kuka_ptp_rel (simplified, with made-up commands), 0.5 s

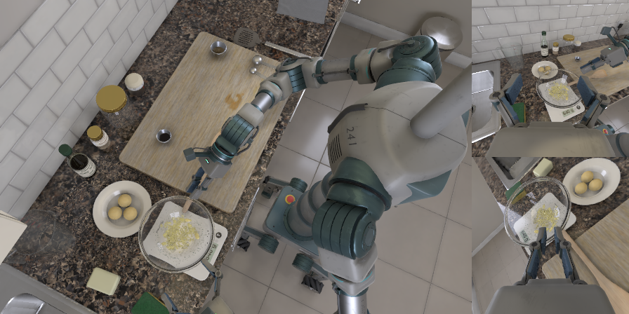R joints 52 -2 -71 101 -139 64 37, 377 268 152, 21 73 -65, 82 -49 -30, 14. L joints -39 24 75 134 -72 66 -39, 264 471 281, 92 -32 -24, -34 -94 -1, 96. Torso joints 478. Camera 173 451 1075, 15 -33 -93, -87 -49 3

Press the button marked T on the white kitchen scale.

R: PTP_REL {A1 -2.41, A2 1.75, A3 -11.67, A4 9.83, A5 -9.72, A6 0.70, A7 -2.30}
R: GRIP(0.2)
L: PTP_REL {A1 0.02, A2 0.04, A3 -0.07, A4 -0.08, A5 -0.03, A6 -0.01, A7 -0.03}
